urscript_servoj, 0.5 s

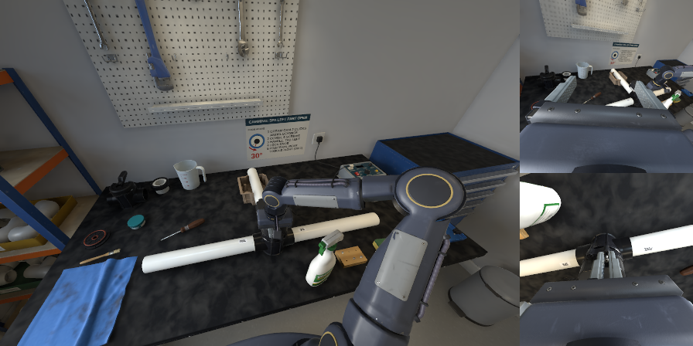R joints 26 33 54 109 -53 67 60, 427 -156 169, 7 -2 -100, 14 99 -1, 8. L joints 21 -34 -27 107 51 78 97, 283 363 503, 86 -47 -19, -46 -88 10, 110. Torso joints 576. Base. Camera 56 -19 744, 78 -18 -60, -23 -97 0
servoj([0.4624, 0.5799, 0.9372, 1.9108, -0.9195, 1.1762, 1.0535]) # right
rq_move(236) # right
servoj([0.3752, -0.5898, -0.4651, 1.8689, 0.8946, 1.3561, 1.6873]) # left
rq_move(0) # left
set_torso([0.576])
set_base([0.000, 0.000, 0.0000])

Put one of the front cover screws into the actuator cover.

servoj([0.4583, 0.5950, 0.9188, 1.9255, -0.9412, 1.1520, 1.0698]) # right
rq_move(242) # right
